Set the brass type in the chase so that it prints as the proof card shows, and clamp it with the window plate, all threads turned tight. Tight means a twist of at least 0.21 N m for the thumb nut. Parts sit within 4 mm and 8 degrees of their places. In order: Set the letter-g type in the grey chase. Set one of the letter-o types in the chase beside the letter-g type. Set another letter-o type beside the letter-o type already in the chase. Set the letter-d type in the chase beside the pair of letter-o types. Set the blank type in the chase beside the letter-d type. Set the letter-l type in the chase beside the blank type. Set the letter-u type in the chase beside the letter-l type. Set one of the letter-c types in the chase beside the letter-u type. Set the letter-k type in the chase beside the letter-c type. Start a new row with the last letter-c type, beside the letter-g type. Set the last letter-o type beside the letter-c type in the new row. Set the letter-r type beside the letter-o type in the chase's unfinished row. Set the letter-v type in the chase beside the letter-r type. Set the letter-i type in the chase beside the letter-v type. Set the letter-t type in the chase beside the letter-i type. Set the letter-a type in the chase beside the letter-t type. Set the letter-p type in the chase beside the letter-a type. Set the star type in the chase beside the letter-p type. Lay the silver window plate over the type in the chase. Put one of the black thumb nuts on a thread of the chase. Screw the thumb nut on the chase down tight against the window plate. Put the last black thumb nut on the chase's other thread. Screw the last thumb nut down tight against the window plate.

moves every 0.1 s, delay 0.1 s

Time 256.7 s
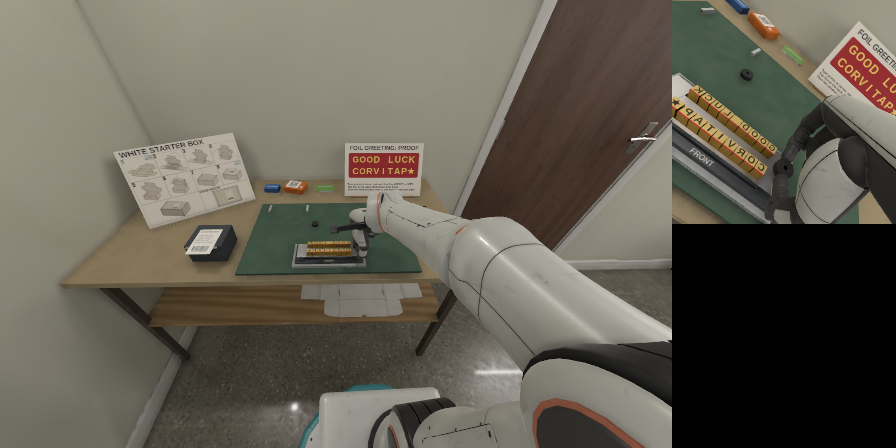C540 R517632380501600504491496599009t525544654i525586657m509564589r486560580l469560572e538531249 E497540

R500500499500505500500
R500500499
R500500499500501499500
hold
hold
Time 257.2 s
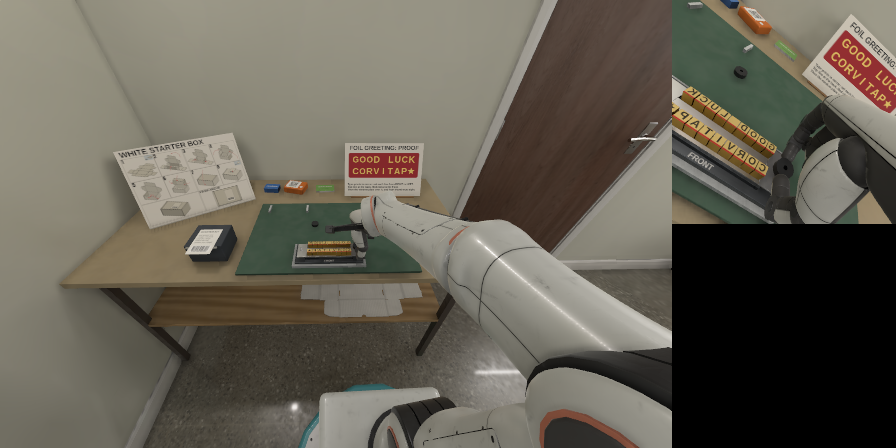C540 R517633380501600504495496600009t525544654i525586657m509564589r486560580l469560572e538531249 E497540

R501501500500503500500
R501502499500506501500
R500503499500508500500
R500502499500511500500
R501501499500513500500
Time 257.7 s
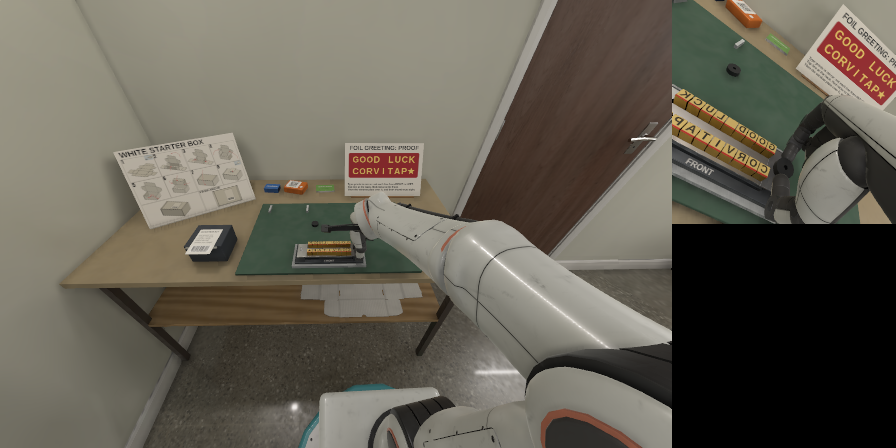C540 R517633380501600504508496600009t525545654i525586657m509564589r486560580l469560572e539531249 E497540

R501501499500512500500t501506498i501493497
R501500499500507500500t500502499i500497499
Rt500499500i500501500
Rt500499500i500501500
Rt500498500i500502500
Rt500498500i500502500
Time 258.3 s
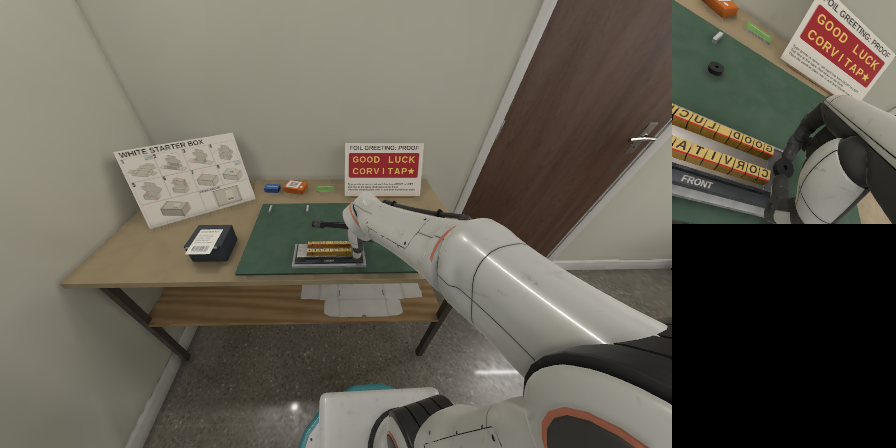C540 R517633379502600503519496598012t525543654i525588657m509564589r486560580l469560572e539531250 E497540

Rt499494502i499507500m500499502r500499502l500499502
R500500500t499491500i499511499m500499508r500496504l500500504
Rt499493501m500497510r500498508l500498505
Rt499497500i499504500m500498510r500499506l501497508
Rm500500508r500500504
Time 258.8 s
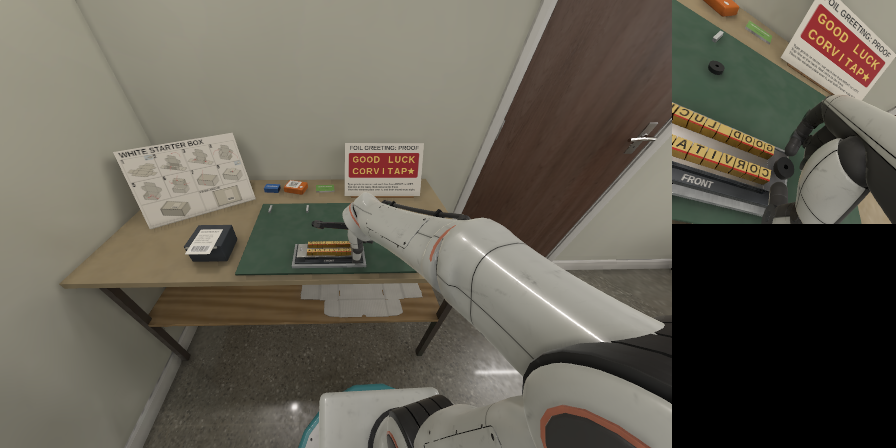C540 R517634379502600503519496598025t524534655i524599656m509561598r486557586l468558577e539531250 E497540

Rr500500503l501499503
Rm500501503r500500503l501500502
R501499500500495500500r500500503l501500502
R500499500500489500500r500500503
R500499499500486500500r500500503l500499502
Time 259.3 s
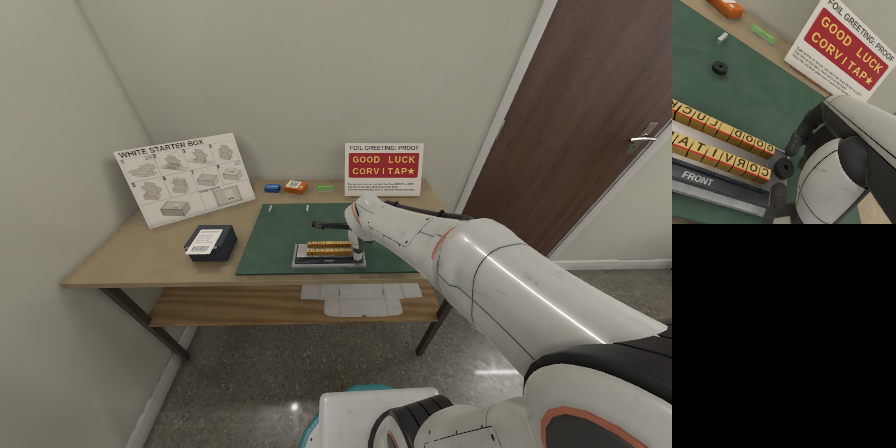C540 R517634379502600503511497599025t523534655i523599657m509562605r486557592l470556584e539531250 E497540

R502498500500486500500
R511498501498491501500
R518498503497497502500
R514499516497500501500
R505499527
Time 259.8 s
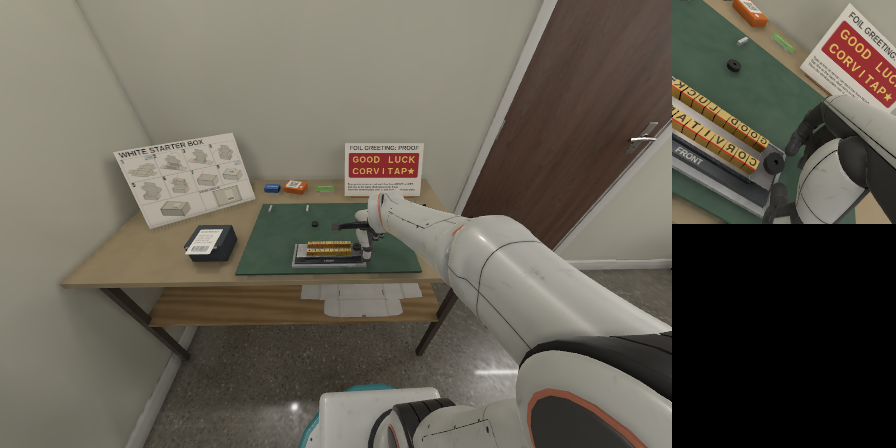C540 R522633382500600500497500600025t523534655i523599657m509562605r486557594l469555585e537531253 E497540

R494500516500500500500
R485499496
R480498490t502500500
R478499491t507500500
R485500488t509504499
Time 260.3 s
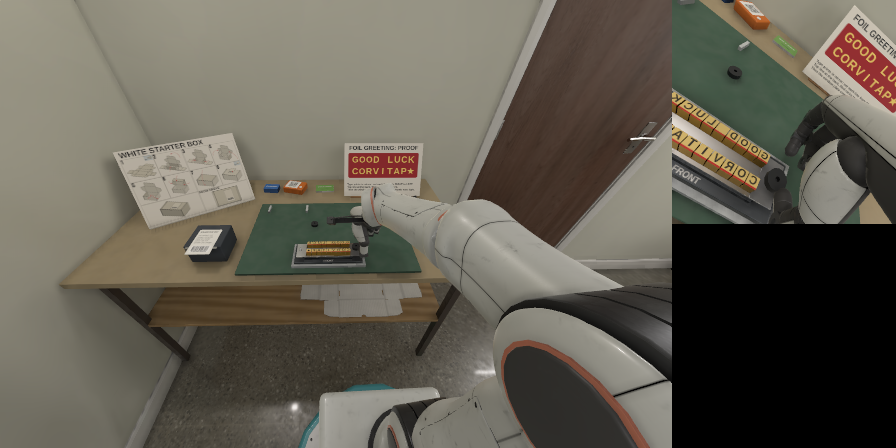C540 R516633384500600500497500600029t518530656i523599657m509562605r486557594l469555585e537530255 E497540

R495500483t509506498
R515500487t503503499
R528499500t500501500
R522499518t498499501
R508499528
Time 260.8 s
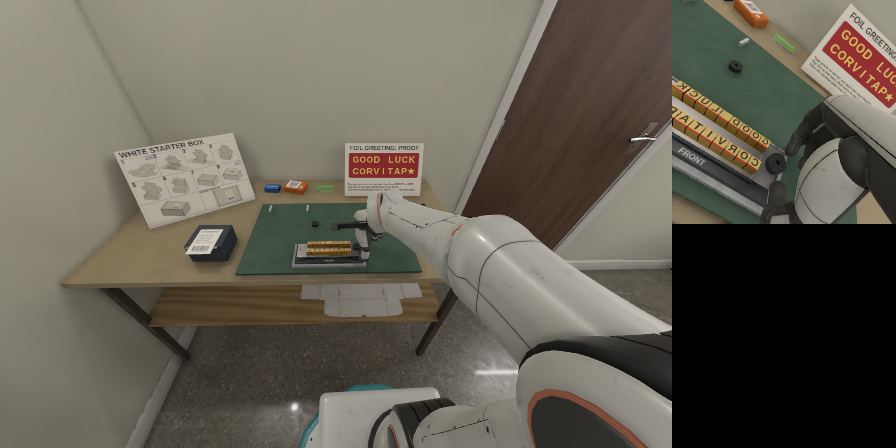C540 R522633383500600500497499600024t525535655i523599657m509562605r486557594l469555585e537531253 E497540

R494500515t498499500
R485500496
R480499490
R479499492t505501500
R484499488t509503500
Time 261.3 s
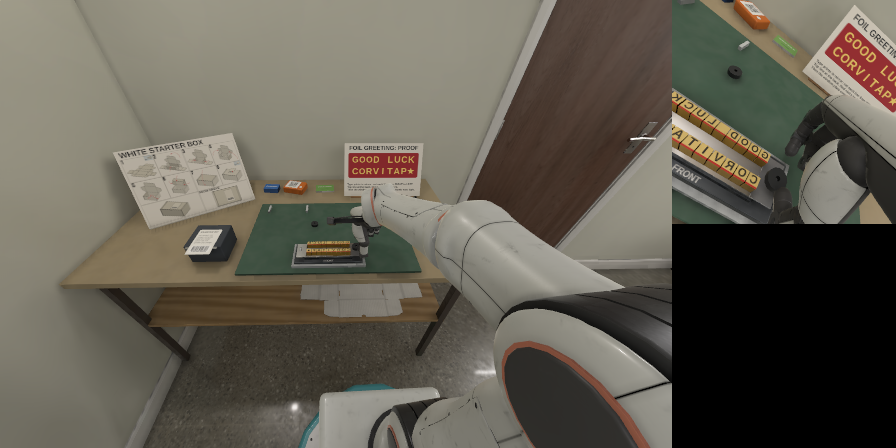C540 R516633384500600500497500600029t518530655i523599657m509562605r486557594l469555585e537530255 E497540

R495499484t509505499
R515500488t503503499
R529500500t499501500
R522500517t498500500
R508500528t498499500
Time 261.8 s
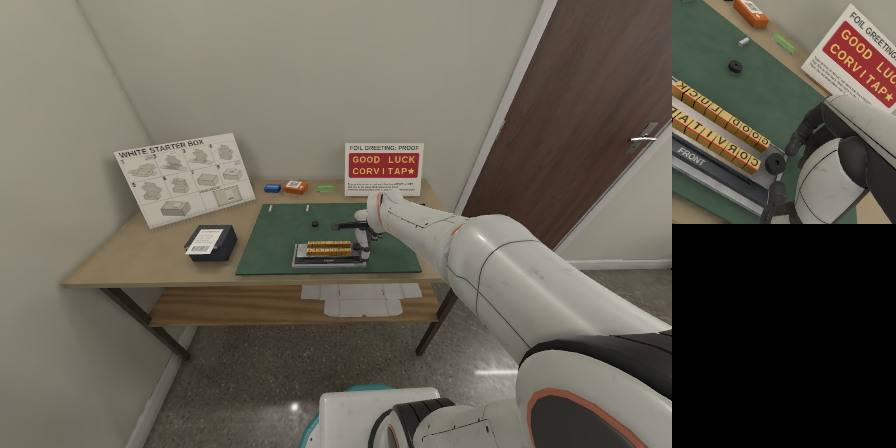C540 R522633382500600500497500600024t525535655i523599657m509562605r486557594l469555585e537531253 E497540

R494500515
R485499497
R480498490
R478499492
R484499488t509503500
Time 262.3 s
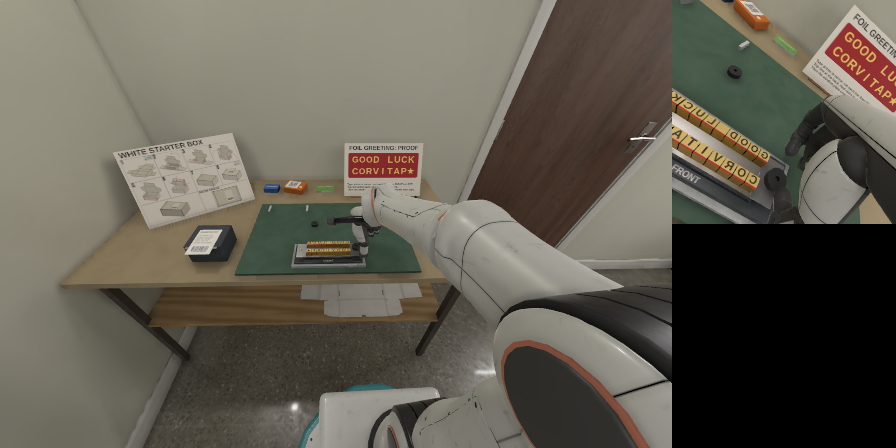C540 R517633384500600500497500600028t517531655i523599657m509562605r486557594l469555585e537530256 E497540

R495499483t509505499
R514500488
R528500500t499501500
R523500518t498500500
R508499528
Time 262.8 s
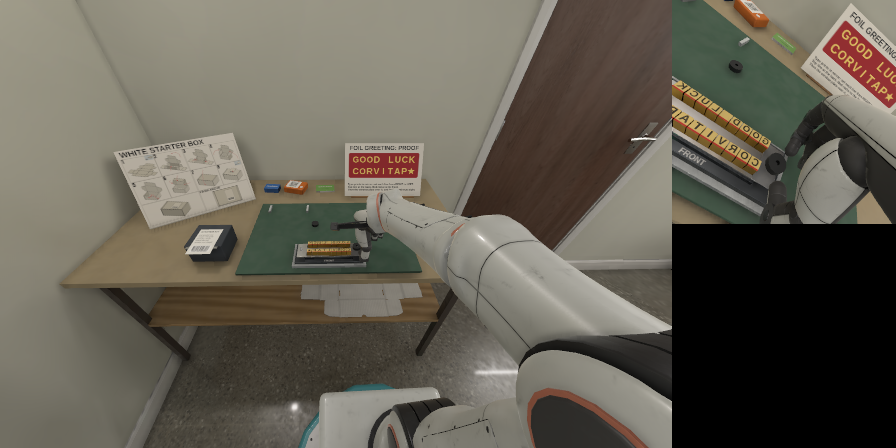C540 R522633382500600501497499600024t525535655i523599657m509562605r486557594l469555585e537531253 E497540

R494500515t499499500
R485500496
R480499490
R478499492
R484499488t508503500
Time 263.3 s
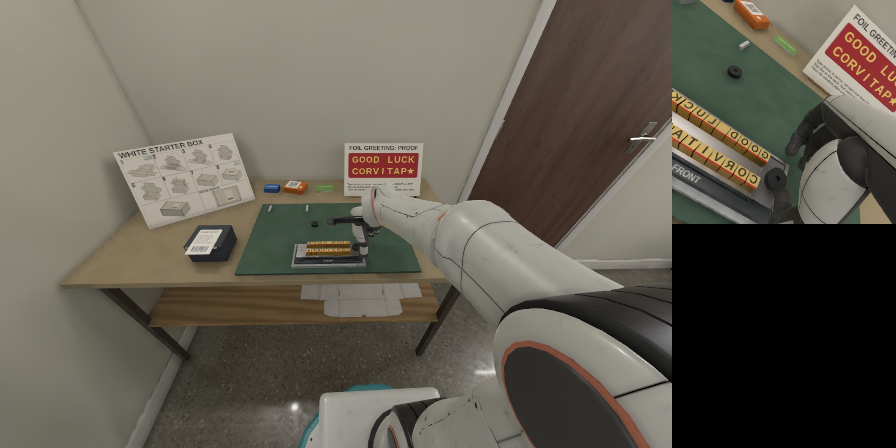C540 R515633384500600500497500600029t518530656i523599657m509562605r486557594l469555585e537530255 E497540

R495499484t508505499
R515500488t503503499
R529500500t499501500
R523500517t498500500
R508499528
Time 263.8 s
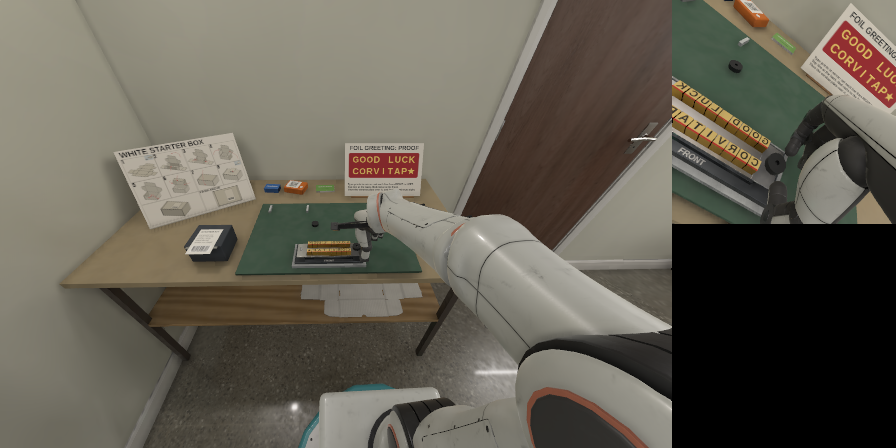C540 R522633382500600500497500600024t524535655i523599657m509562605r486557594l469555585e537531253 E497540

R493500516
R485500496
R480499490
R478499492t506500500
R484499488t509503500
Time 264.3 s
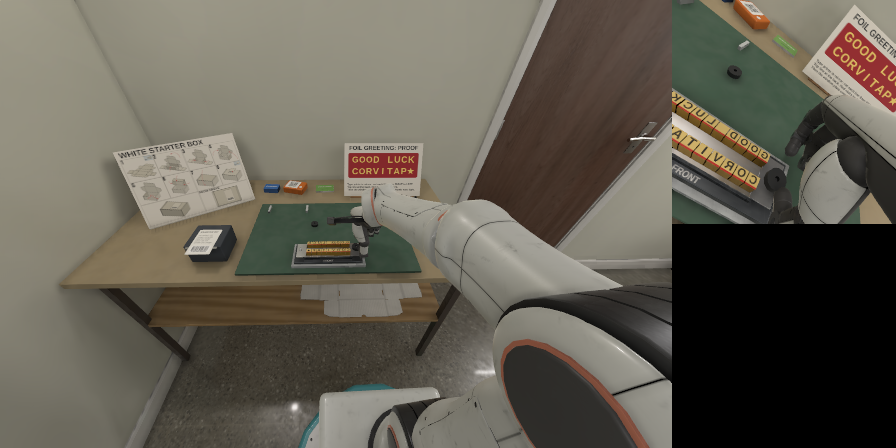C540 R516634384500600500497500600029t518530656i523599657m509562605r486557594l469555585e537530255 E497540

R495499483t509505499
R514500488t503503499
R528500500t499501500
R523500517
R508499527t498499500
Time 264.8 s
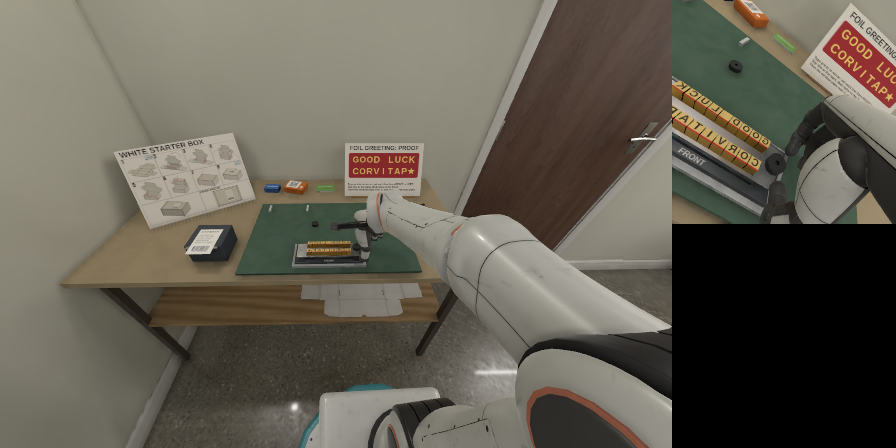C540 R522633382500600500497500600024t525535655i523599657m509562605r486557594l469555585e537531253 E497540

R494500516
R485500497
R480499490
R478499492t505501500
R484499488t508503500
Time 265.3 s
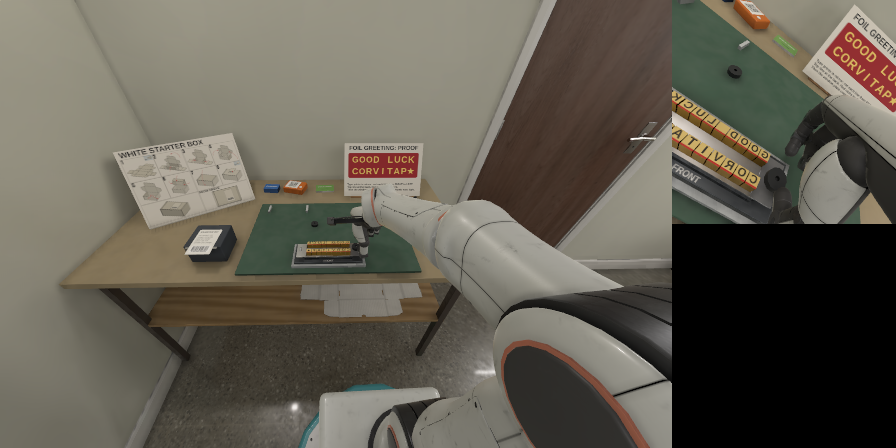C540 R516634384500600500497500600029t518530655i523599657m509562605r486557594l469555585e537530255 E497540

R495499483t508505499
R515500488
R528500498t499501500
R522500502t498500500
hold
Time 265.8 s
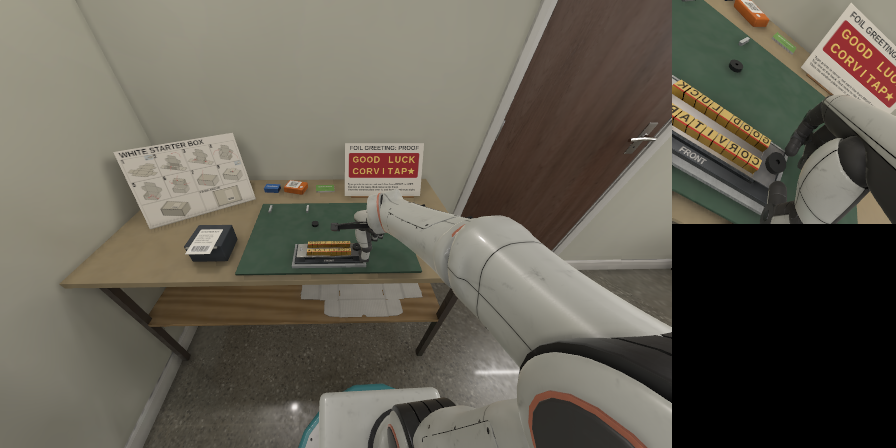C540 R522633380500600500497500600024t525535655i523599657m509562605r486557594l469555585e538531250 E497540

hold
hold
R501499516
R500499528
R493501516
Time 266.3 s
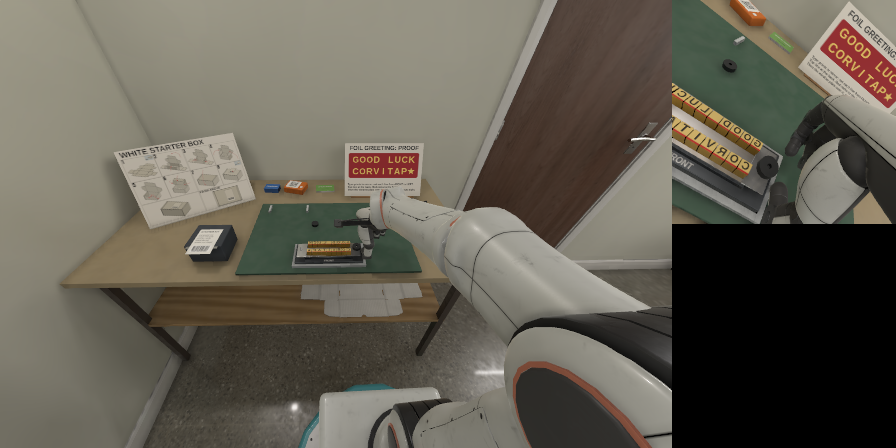C540 R522633386500600500497500600024t524535655i523599657m509562605r486557594l469555585e537530256 E497540

R486500497
R480499491
R478499492
R484499488t509503500
R495499483t510505499
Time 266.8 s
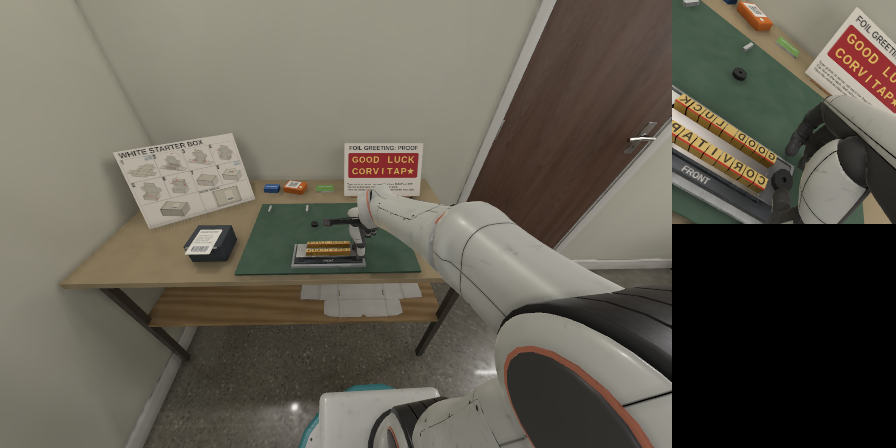C540 R514633382500600500497500600027t523532655i523599657m509562605r486557594l469555585e538530254 E497540

R515500488t504503499
R529500500t501501500
R523500518t498500500
R508500527t497500500
R494500515
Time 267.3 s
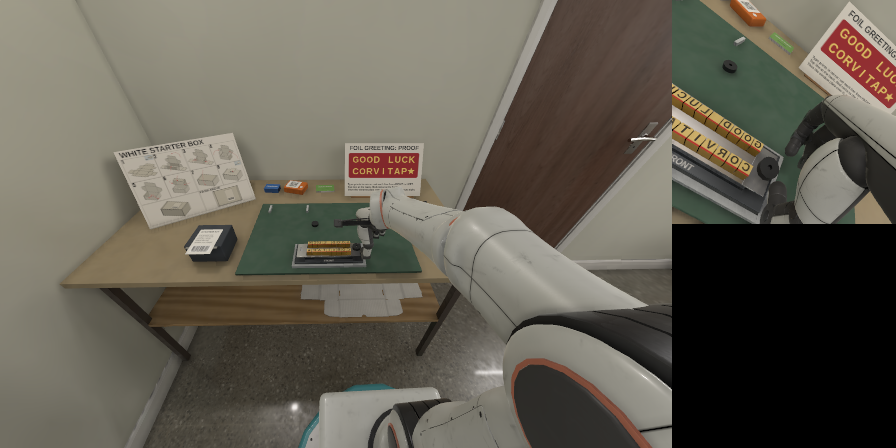C540 R522634386500600500497500600025t524534655i523599657m509562605r486557594l469555585e537530257 E497540

R486499497t499500500
R480498491
R478499492t506501500
R484499488t509504499
R495499483t510506499
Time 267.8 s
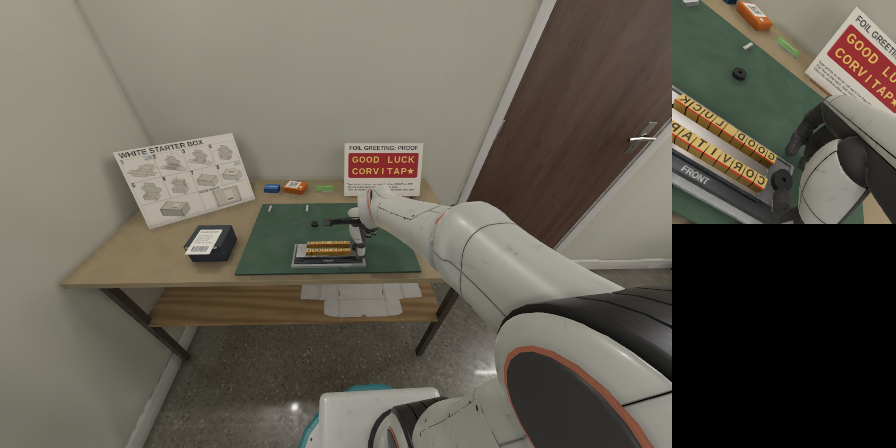C540 R514634382500600500497500600027t523532655i523599657m509562605r486557594l469555585e538530254 E497540

R515500488t503503499
R528500500t500501500
R523500518t498499500
R508499527t498499500
R494500515
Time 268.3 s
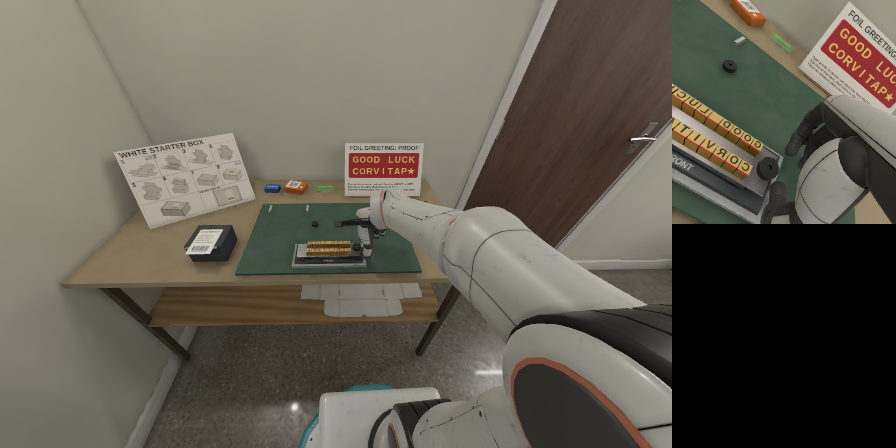C540 R522634386500600500497500600024t524535655i523599657m509562605r486557594l469555585e537530256 E497540

R485499497
R480499491
R478499492
R484499488t509503500
R494499483t510505499
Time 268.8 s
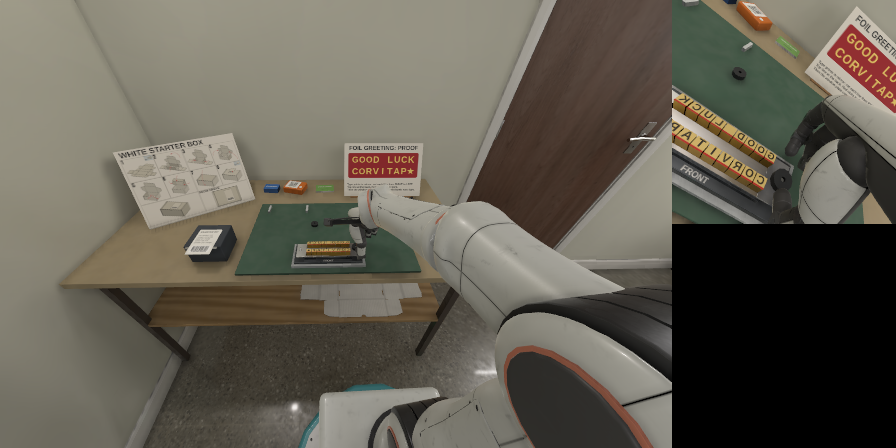C540 R514633382500600500497500600027t522532655i523599657m509562605r486557594l469555585e538530254 E497540

R514500488
R528500500t499501500
R523500518t497500500
R508500527
R494500515
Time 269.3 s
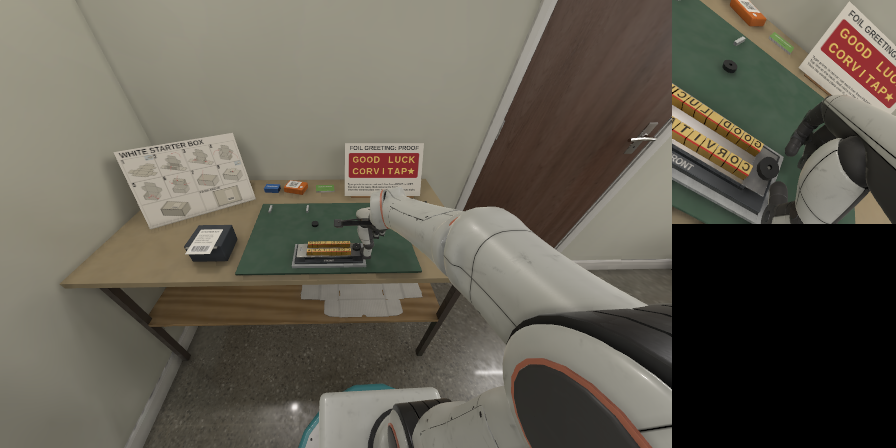C540 R522634386500600500497500600024t524535655i523599657m509562605r486557594l469555585e537530257 E497540

R485499497
R480498491t502500500
R478499492t506500500
R484499487t509503500
R495499483t510505499
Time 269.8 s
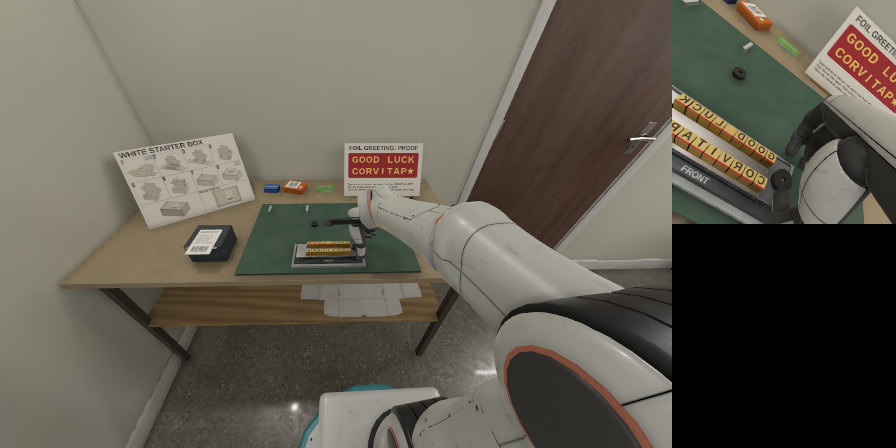C540 R514634382500600500497500600027t523532655i523599657m509562605r486557594l469555585e538530254 E497540

R514500488t504503499
R528500500t499501500
R523500518
R508499528
R494500515
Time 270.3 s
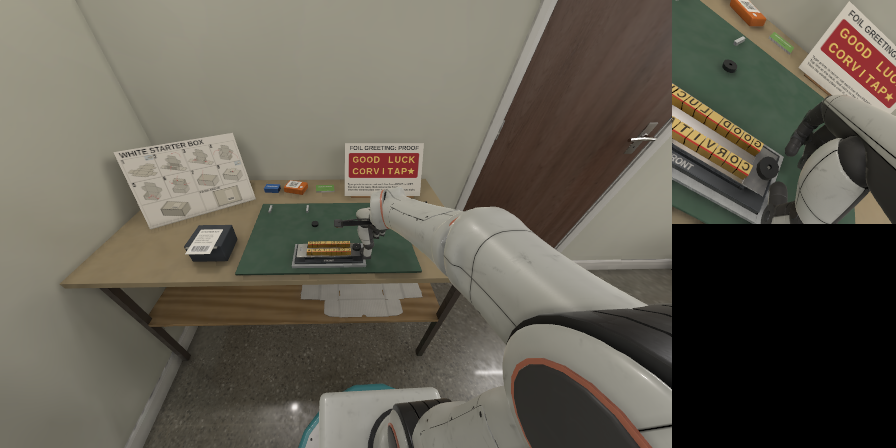C540 R522634386500600500497500600024t524535655i523599657m509562605r486557594l469555585e537530257 E497540

R485499496
R480499490
R478499492
R484499488t508503499
R494499483t509506498
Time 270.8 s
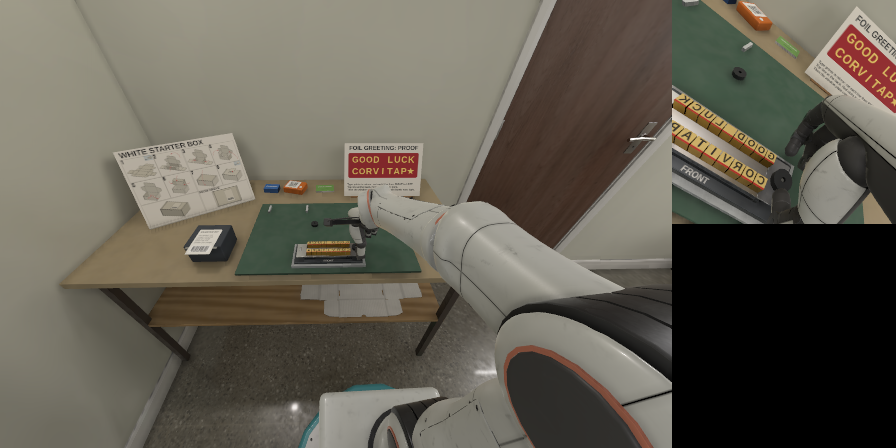C540 R514634382500600500497500600027t523532655i523599657m509562605r486557594l469555585e538530254 E497540

R514500488t503503499
R528500500t499501500
R523500518
R508500528
R494500515t499499500
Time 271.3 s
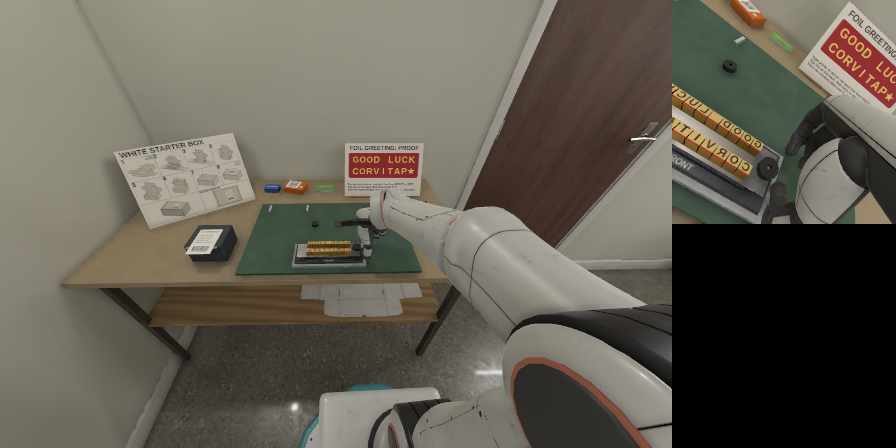C540 R522634386500600500497500600024t524535654i523599657m509562605r486557594l469555585e537530257 E497540

R485499496
R480498490
R478499492t506500501
R484499488t509503500
R494499483t510505499
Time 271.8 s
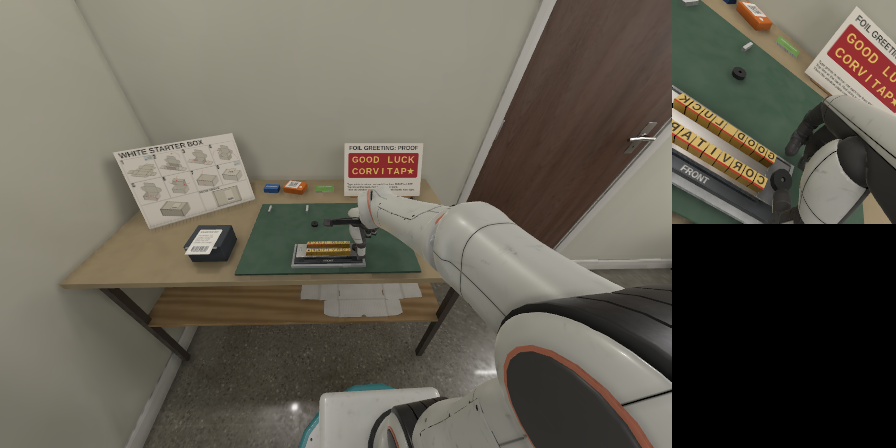C540 R514634382500600500497500600027t522532655i523599657m509562605r486557594l469555585e538530254 E497540

R514500488
R528500500t499501500
R522500518t497500500
R508499527
R494500515
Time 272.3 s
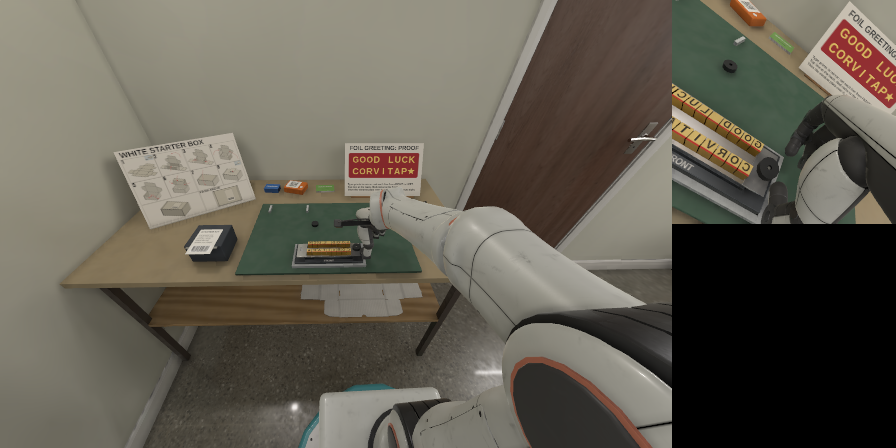C540 R522634386500600500497500600024t524535655i523599657m509562605r486557594l469555585e537530257 E497540

R486499497
R480499490
R478499492t506500500
R484499488t509503500
R495500483t509506499
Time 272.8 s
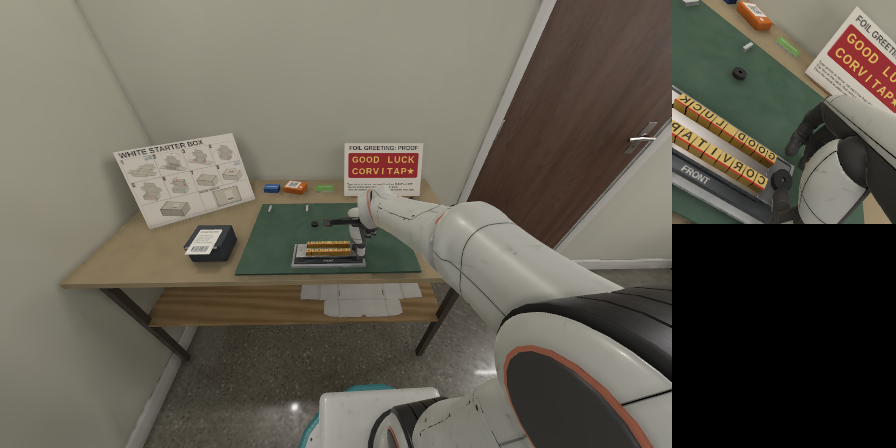C540 R514634382500600500497500600027t523532655i523599657m509562605r486557594l469555585e538530254 E497540

R515500488
R528500500t500501500
R522499518t498499500
R508499527
R494500515
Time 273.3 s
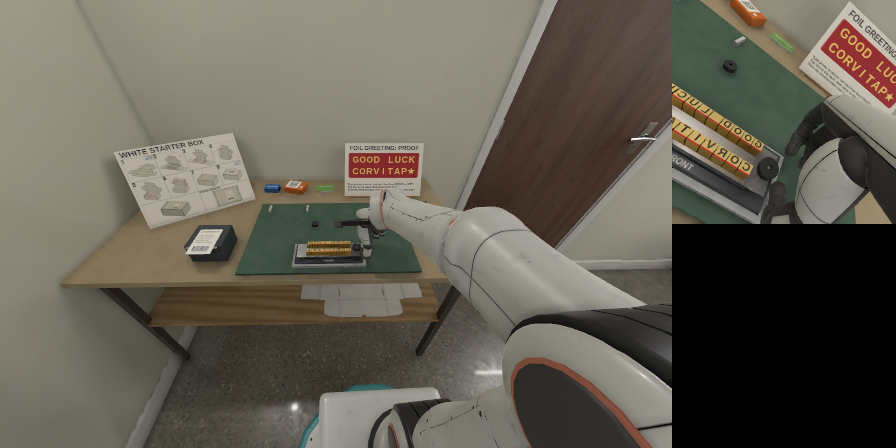C540 R522634386500600500497500600025t524534655i523599657m509562605r486557594l469555585e537530257 E497540

R485500496t499500500
R480499491
R479499492t506501500
R484499488t509504499
R494499483t510506498
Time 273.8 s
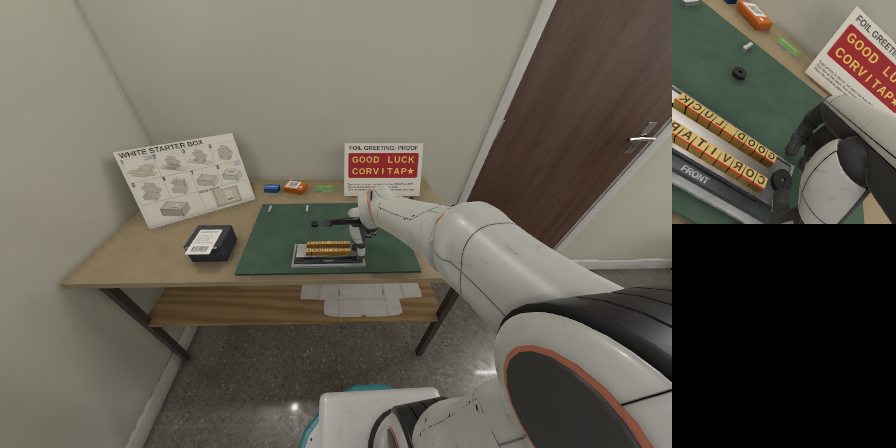C540 R514634382500600500497500600027t523532655i523599657m509562605r486557594l469555585e538530254 E497540

R514500488
R529500497t501501500
R522500502t497499501
R508500501
Rt498499500
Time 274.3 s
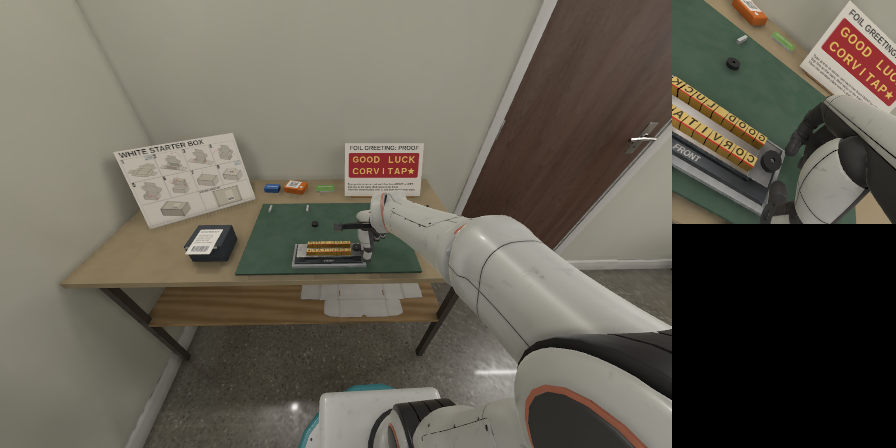C540 R522634380500600500497500600024t524535655i523599657m509562605r486557594l469555585e537531250 E497540

hold
R500499501
R500499510
R498500518
R493500512
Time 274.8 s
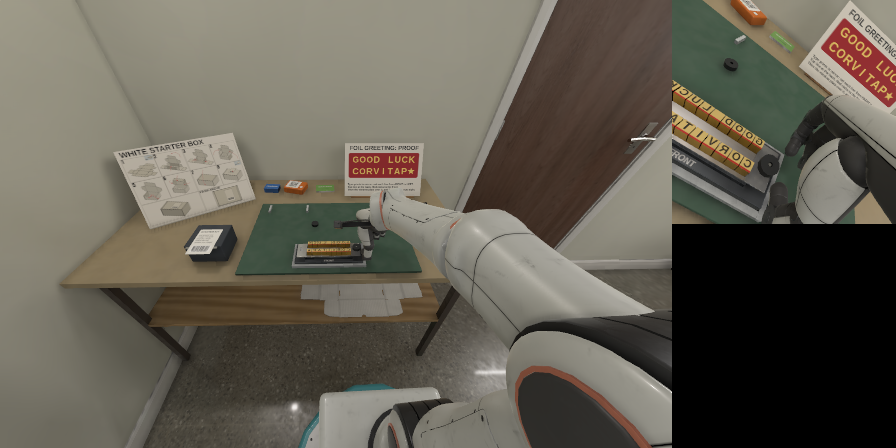C540 R522634384500600500497500600025t524534654i523599657m509562605r486557594l469555585e537530255 E497540

R487500501
R482499496
R480499496
R485499490t506504500
R496499485t506505499
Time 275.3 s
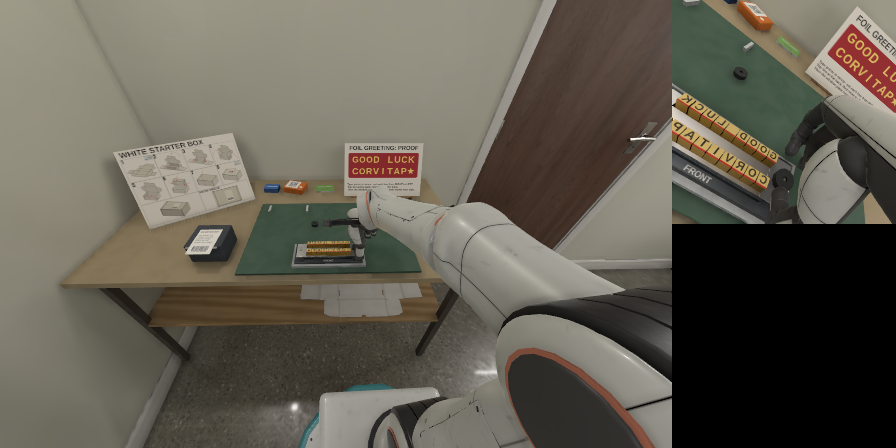C540 R514634382500600500497500600026t523533655i523599657m509562605r486557594l469555585e538530254 E497540

R514500488
R527500499t500501500
R522500513t498500500
R508500520t498499500
R495499512
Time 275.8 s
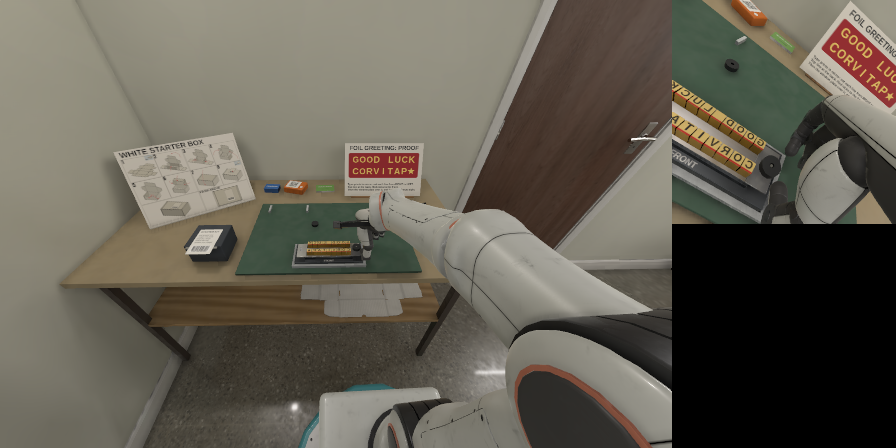C540 R522634384500600500497500600024t524535655i523599657m509562605r486557594l469555585e537530255 E497540

R487499500
R481499496
R479499496t504502500
R485499490t505504499
R497500485t505506499
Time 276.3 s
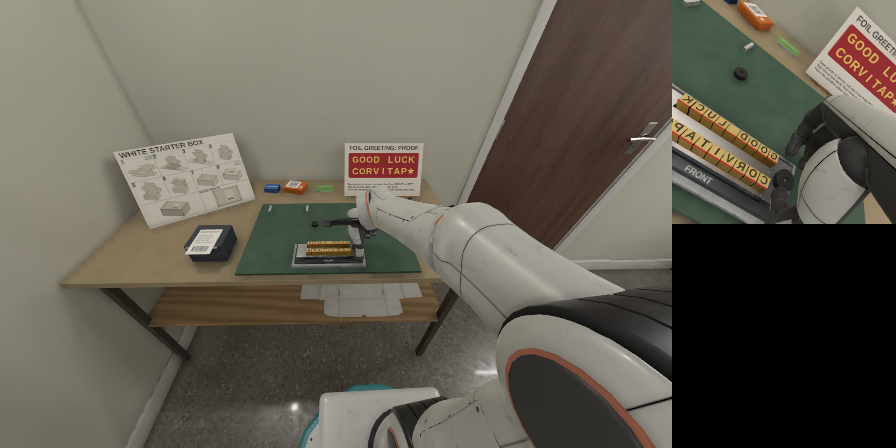C540 R514634382500600500497500600026t523533655i523599657m509562605r486557594l469555585e538530254 E497540

R515500488t502503499
R527500499
R521499513t499499500
R508500520
R495499512
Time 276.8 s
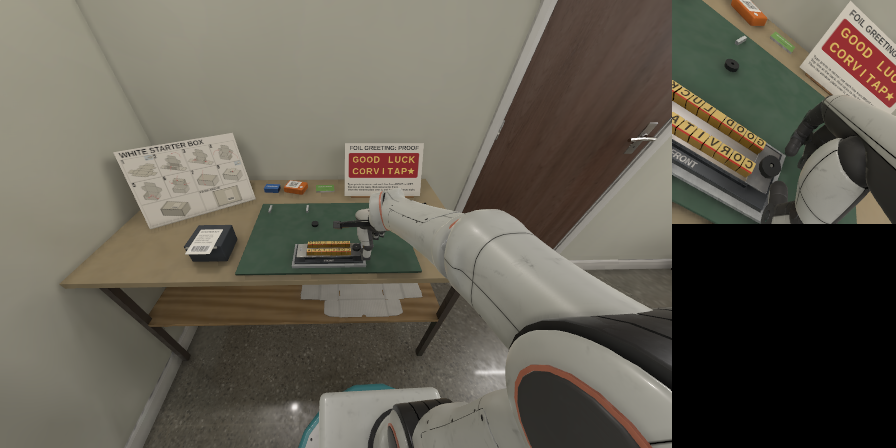C540 R522634384500600500497500600024t524535654i523599657m509562605r486557594l469555585e537530255 E497540

R487499500
R481499496
R479499496
R485499490t506504500
R495499484t507505499
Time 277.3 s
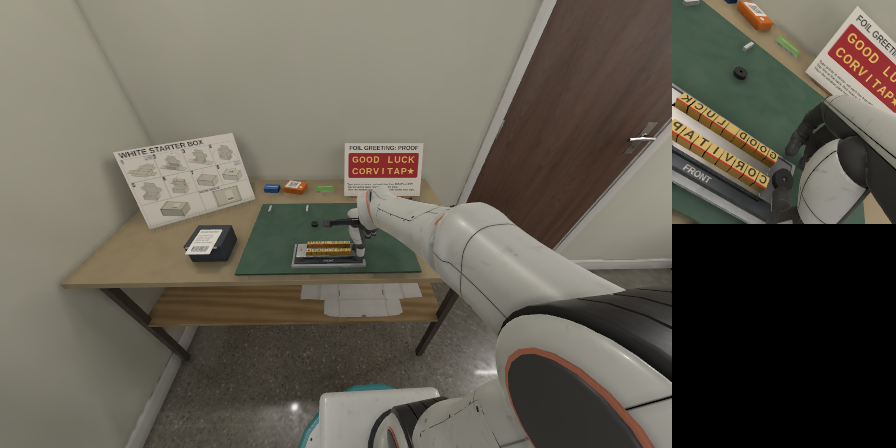C540 R514634382500600500497500600027t522532655i523599657m509562605r486557594l469555585e538530254 E497540

R513499489
R527500500t499500500
R522500513
R508500519
R495499512
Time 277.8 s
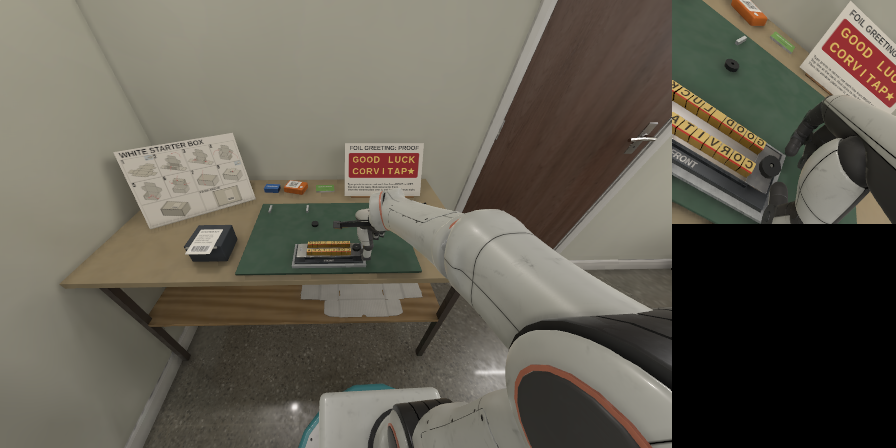C540 R522634384500600500497500600024t524535655i523599657m509562605r486557594l469555585e537530255 E497540

R487499500
R481499496
R479499495
R484500489t509502500
R494500484t511504499
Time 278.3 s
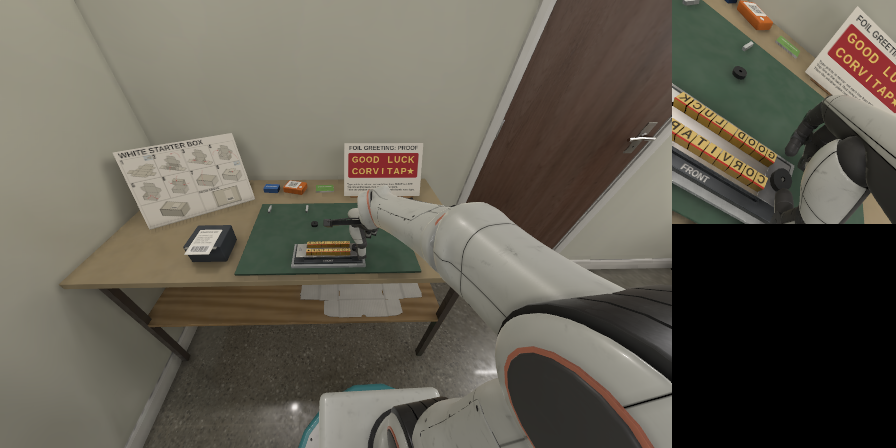C540 R514634382500600500497500600027t521532655i523599657m509562605r486557594l469555585e537530254 E497540

R513499489t505503499
R527499499t500501500
R522500512t498500500
R508500520
R494499512
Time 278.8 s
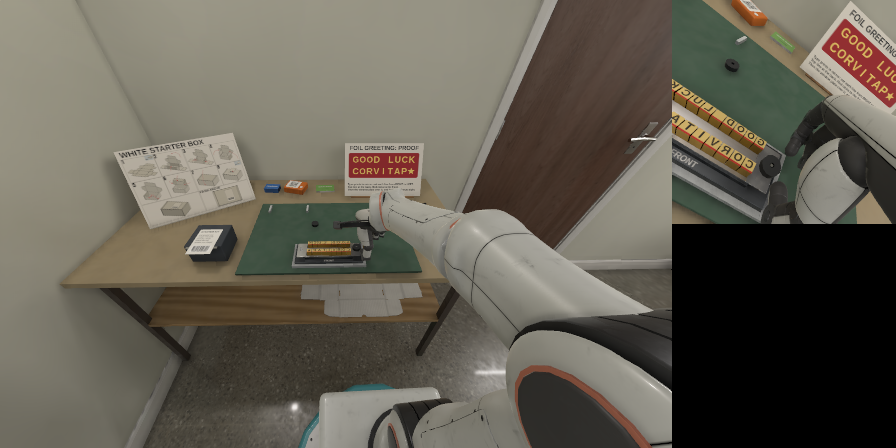C540 R522634384500600500497500600024t524535655i523599657m509562605r486557594l469555585e537530255 E497540

R487499500
R482499496
R480499496t504502500
R485499490t507503500
R492499484500500500500t510505499
